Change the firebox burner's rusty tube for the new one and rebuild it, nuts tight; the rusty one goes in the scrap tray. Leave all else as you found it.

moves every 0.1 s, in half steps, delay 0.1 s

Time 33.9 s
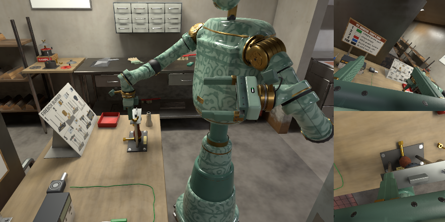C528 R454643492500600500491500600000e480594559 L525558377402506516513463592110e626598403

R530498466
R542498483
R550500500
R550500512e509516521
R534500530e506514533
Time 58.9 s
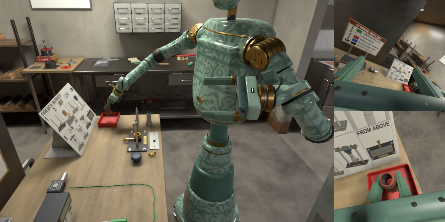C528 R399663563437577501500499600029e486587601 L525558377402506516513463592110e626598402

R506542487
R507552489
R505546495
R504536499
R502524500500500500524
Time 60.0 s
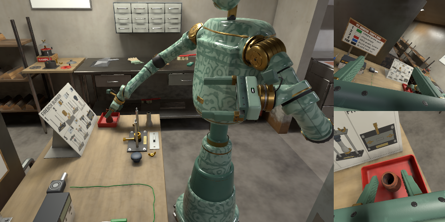C528 R400677561437577501500499600053e486594593 L525558377402506516513463592110e626598402

R500446500
R510426499
R526424497500498500500
R558446495500496500500
R588476491500496498500
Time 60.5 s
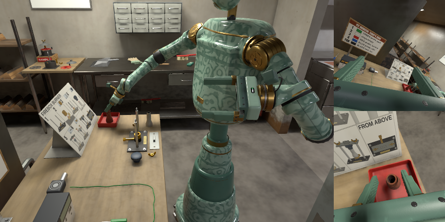C528 R402664561437577500499499600053e487587602 L525558377402506516513463592110e626598403

R603496489500496498500
R607500488500494498500
R607500488500494498500
R607500488500494498500
R607500488500494498500
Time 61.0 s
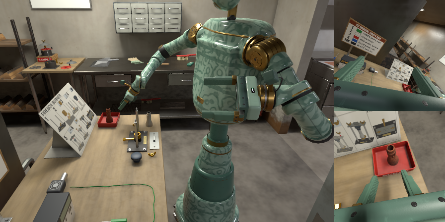C528 R427660559437578497495499600053e495583615 L525558377402506516513463592110e626598403

R607498488500494498500
R607498488
R605500489500496498500
R603500489500494498500
R595502490e515504508
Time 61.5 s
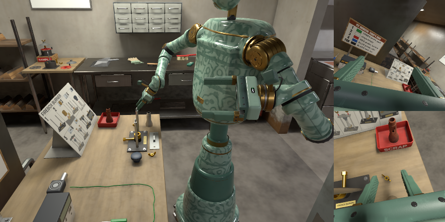C528 R455659556438579494491500600053e502582622 L525558377402506516513463592110e626598403

R567512491500496500500
R538520495
R516518498
hold
hold
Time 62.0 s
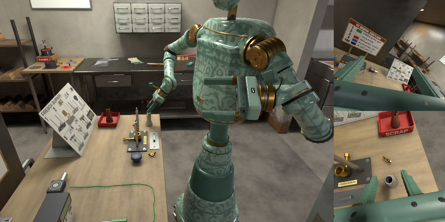C528 R470662554439579493488500599053e505584622 L525558377402506516513463592110e626598403

hold
R493520495
R489542491
R491558493
R498560498
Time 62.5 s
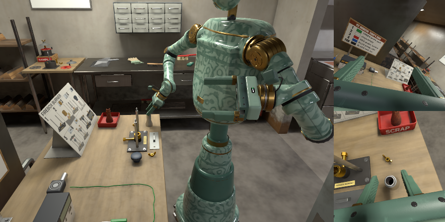C528 R468668553439579493488500599053e505587620 L525558377402506516513463592110e626598403

R500550500
R502534500
R502518502
hold
R500500500
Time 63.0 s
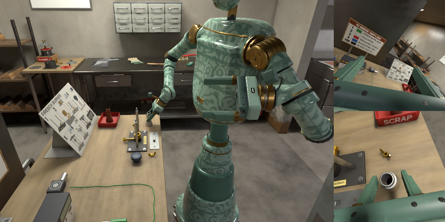C528 R468678553439579493488500599053e506593616 L525558377402506516513463592110e626598403

R500498500500500498460
R500498500500500498460
R500500500500500500460
R500500500500500500490
R500500500500500500490
R500500500500500500490
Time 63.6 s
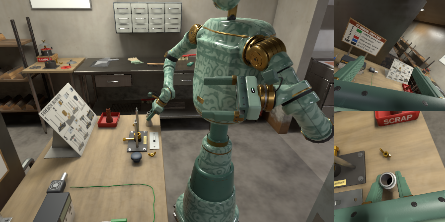C528 R468678553439579492488500599029e506593617 L526558377402506516513463592110e626598403

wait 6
R498502500
hold
hold
hold
R500474498
R507450493500500502500
R533442474499500506500
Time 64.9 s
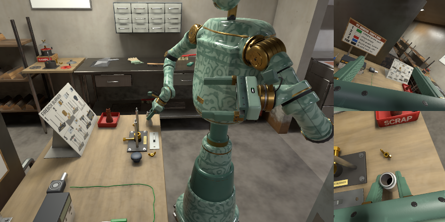C528 R468675553439579492488500599029e506592617 L525558377402506516513463592110e626598403

R562450452499502510500
R563458427500502512500
R539462412498502512500
R496468404497502510500
R461474402497502508500
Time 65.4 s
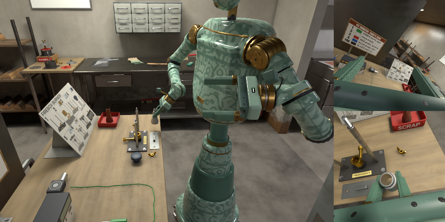C528 R479663537433574492489501599029e510600612 L526558377402506516513463592110e626598403

R440478405497502508500
R432478410497500508500e466526420
R431478416499500506500
R434484424499500504500
R455502447499500504500
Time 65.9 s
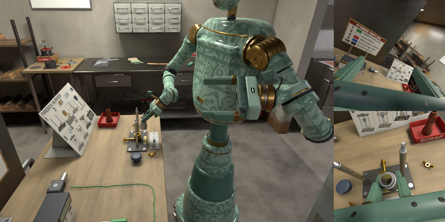C528 R463658513428569493491501600029e504610592 L525558377402506516513463592110e626598403

R476518473
R493518491
R498506498498500500500
hold
hold
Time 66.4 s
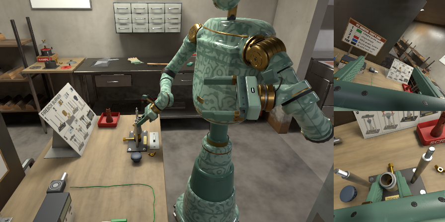C528 R458660508427568492491502600029e501612584 L525558377402506516513463592110e626598403

R502508502500500502500
R502516502
R502518502
R500512500
R496506501
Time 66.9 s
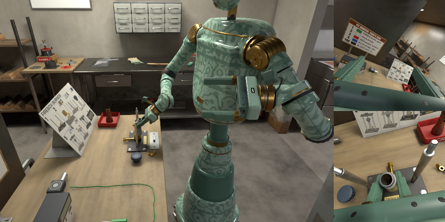C528 R458663508426567492491502600029e502612583 L525558377402506516513463592110e626598403

R492502499
R490502499499500492500
R490500499500500482500
R490500499501500478500
R492502499501500480500
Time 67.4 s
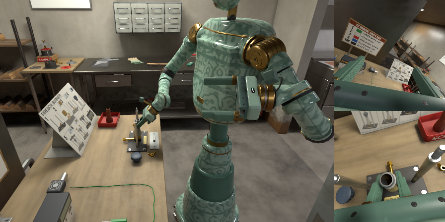C528 R456665508432573492491502600029e500611583 L525558377402506516513463592110e626598403

R496500499500500488500
hold
hold
R502504500
R502508502
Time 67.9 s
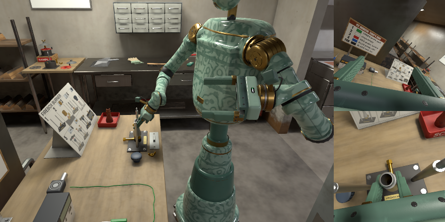C528 R455665507438578493491502600029e498610583 L525558377402506516513463592110e626598403

R502508502
R500506502500500500524
R500504500
hold
hold
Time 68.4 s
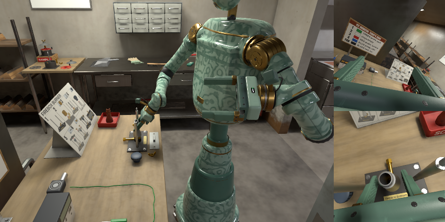C528 R455667507438578493491502600053e498610582 L525558377402506516513463592110e626598403

hold
hold
R500472500
R500442500
R500414500
R504398498
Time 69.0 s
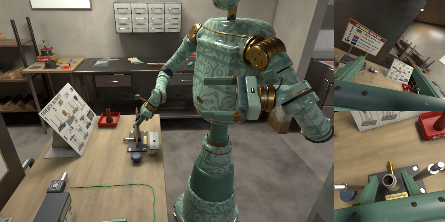C528 R455659507438578492491502600053e498609583 L525558377402506516513463592110e626598403

R509390489502498500500
R517396478502496500521e488500471
R534426451500494502500e497512448
R547464426501490504500
R536492403502488504500
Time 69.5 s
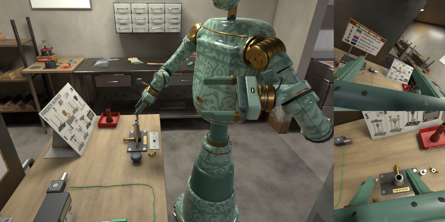C528 R461636501438578490487502599074e496609579 L525558377402506516513463592110e626598403

R515506393502490504500
R496516390501490504500
R484524393499490504500
R482546407498492502500
R485572427498494502500
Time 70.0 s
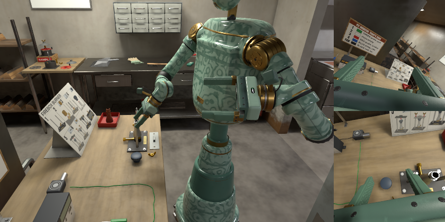C528 R462639473436576486478500598074e495609555 L525558377402506516513463592110e626598403

R491594457
R496606480
R499610496
R500604502
R501584504
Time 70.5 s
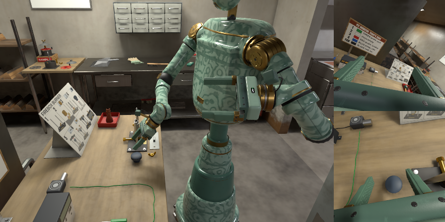C528 R460665465436575485477500597074e497608545 L525558377402506516513463592110e626598403

R501562504
R502532502
hold
hold
R500500502
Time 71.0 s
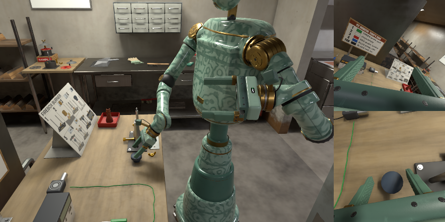C528 R460675465436575484476500597074e499609542 L525558377402506516513463592110e626598403

hold
hold
R500524502
R500546502
R500550502
R500538500
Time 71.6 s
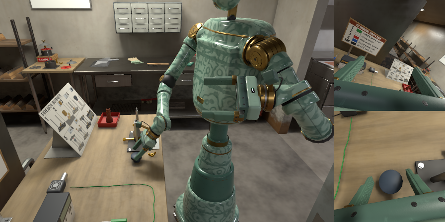C528 R460680465436575484476500597074e501610540 L525558377402506516513463592110e626598403

R500520500
R500506502
hold
R502500502500500500460
R500500500500500500460
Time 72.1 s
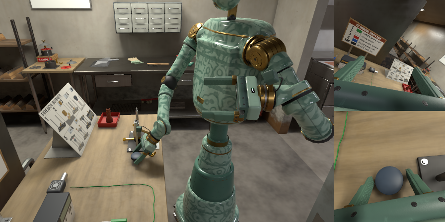C528 R460685465436575484476500597074e503610538 L525558377402506516513463592110e626598403

R500500500500500500460
R500500500500500500490
R500500500500500500490
R500500500500500500490
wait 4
R500472500
R500440500
